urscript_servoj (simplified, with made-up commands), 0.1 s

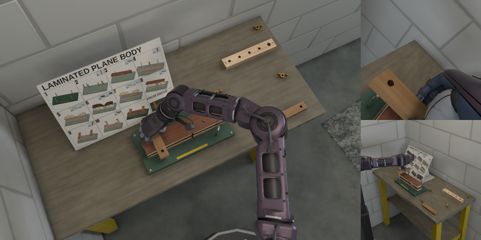R joints 83 110 -102 80 132 -52 -68, 274 -579 141, 0 0 -100, 95 31 0, 25, tips 12 19 104, 18 57 105, 3 56 105, -11 56 102, -23 53 92. Torso joints 725. Base. Camera 268 -239 1177, -8 -34 -94, -98 19 1
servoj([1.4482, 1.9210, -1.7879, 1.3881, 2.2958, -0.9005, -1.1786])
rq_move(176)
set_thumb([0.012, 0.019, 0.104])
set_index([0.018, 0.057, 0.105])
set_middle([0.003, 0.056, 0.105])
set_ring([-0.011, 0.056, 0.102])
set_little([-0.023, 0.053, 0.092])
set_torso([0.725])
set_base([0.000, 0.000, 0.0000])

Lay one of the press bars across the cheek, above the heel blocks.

servoj([1.4525, 1.9108, -1.8109, 1.3755, 2.3085, -0.8986, -1.1955])
rq_move(224)
set_thumb([0.013, 0.045, 0.096])
set_index([0.017, 0.043, 0.101])
set_middle([0.003, 0.048, 0.102])
set_ring([-0.010, 0.051, 0.101])
